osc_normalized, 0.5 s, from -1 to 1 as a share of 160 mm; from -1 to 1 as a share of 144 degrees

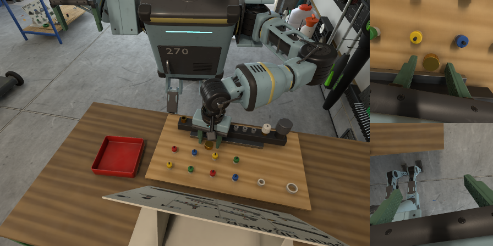R 253 -350 324, 0 0 -100, 0 -100 0, 110. L 494 90 43, 1 0 -100, -28 -96 0, 50. Base. Camera 942 42 629, -67 -5 -74, -7 100 -1

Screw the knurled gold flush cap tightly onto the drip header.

[0.000, 0.000, 0.000, 0.000, 0.000, 0.000, -1.00, -0.008, 0.009, -0.087, -0.003, 0.002, 0.001, 0.79, 0.000, 0.000, 0.000]
